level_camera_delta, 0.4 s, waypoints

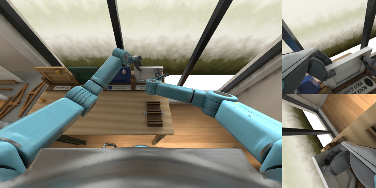R 114 468 496, 0 -1 100, 43 90 0, 18, tips 15 30 124, 24 62 126, 6 63 126. L -7 461 532, 42 91 0, 0 0 -100, 13, tips 15 -33 124, 24 -60 125, 6 -61 125. Base. Head 0 56. Camera 631, 0 83 56, 100 0 0

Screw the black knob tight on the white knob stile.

R500500500500500545485t502518495i499493498m500492497 L500501500500500500487t503474490i497516494m499513494 B500500500
